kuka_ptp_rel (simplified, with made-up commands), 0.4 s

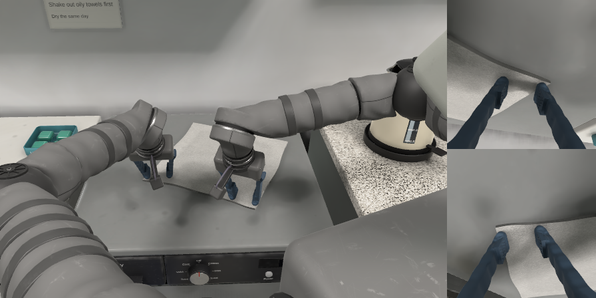R joints 85 15 -101 87 -145 105 -94, 585 -62 871, 25 -24 -94, 68 73 0, 40. L joints 81 23 -97 68 -127 60 -161, 751 105 872, 48 -16 -86, 32 95 0, 40. Camera -50 261 1497, 76 -32 -57, -39 -92 0

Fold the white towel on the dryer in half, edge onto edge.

R: PTP_REL {A1 -0.32, A2 -2.28, A3 0.13, A4 -3.81, A5 0.43, A6 -0.75, A7 -0.96}
R: GRIP(30.3)
L: PTP_REL {A1 0.09, A2 -1.27, A3 -0.49, A4 0.51, A5 -1.12, A6 0.69, A7 2.00}
L: GRIP(30.1)
